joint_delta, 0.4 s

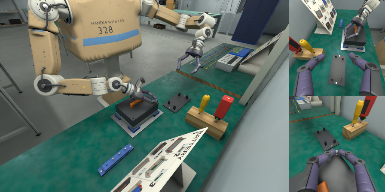R joints 19 25 -53 102 -20 -27 124, 400 4 120, 49 71 -50, 82 -57 0, 6, tips 0 -11 146, 0 11 146. L joints 56 49 -47 89 -72 16 132, 440 202 243, 13 -76 -64, -98 -18 0, 62, tips 0 40 146, 0 -39 146. Torso joints 598. Base. Camera 738 -422 578, -55 55 -63, 70 71 2

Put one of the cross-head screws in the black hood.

R498500500497502503497494t500502499i500498499 L500500500500500500500501t500500500i500500500 B500500500
